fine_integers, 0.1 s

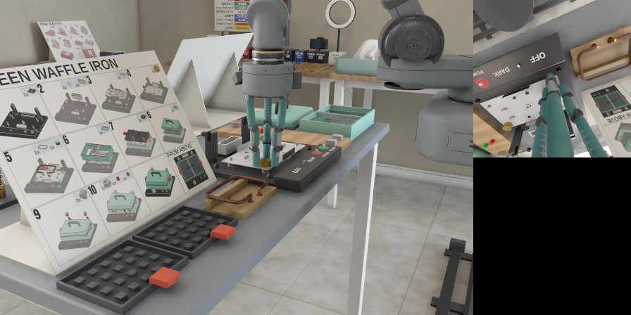R 449 151 48, 0 0 -100, -37 93 1, 29. Base. Camera 43 1014 355, 46 -83 -31, -88 -48 0
44861,15082,4784,5931,-30831,-84,2925,0,0,0

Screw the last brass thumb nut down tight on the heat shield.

44854,15099,4803,6334,-30750,-84,3810,0,-16,0
